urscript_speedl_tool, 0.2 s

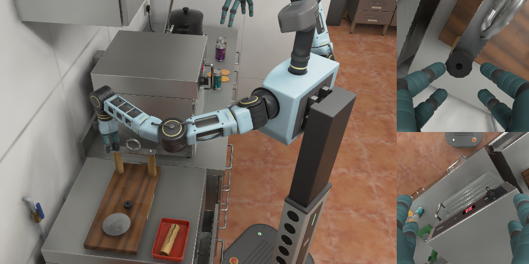R 157 584 1404, 0 100 0, -67 0 -74, 112, tips 19 -66 131, 19 66 131, -19 66 131, -19 -66 131. L -326 986 1116, 0 100 0, 41 0 -91, 38, tips 18 27 131, 19 -27 131, -19 -27 131, -19 27 131. Base. Camera 1178, 1 64 77, 100 -1 0

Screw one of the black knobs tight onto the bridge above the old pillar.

speedl(in_tool([0.000, 0.000, 0.000, 0.00, 0.00, 0.00]), a=5) # right
rq_move(0) # right
set_thumb([0.000, 0.000, 0.000]) # right
set_index([0.000, 0.000, 0.000]) # right
set_middle([0.000, 0.000, 0.000]) # right
set_ring([0.000, 0.000, 0.000]) # right
speedl(in_tool([-0.001, 0.001, 0.029, -0.01, 0.01, -0.40]), a=5) # left
rq_move(167) # left
set_thumb([0.000, 0.000, 0.000]) # left
set_index([0.000, 0.000, 0.000]) # left
set_middle([0.000, 0.000, 0.000]) # left
set_ring([0.000, 0.000, 0.000]) # left
set_base([0.000, 0.000, 0.00])
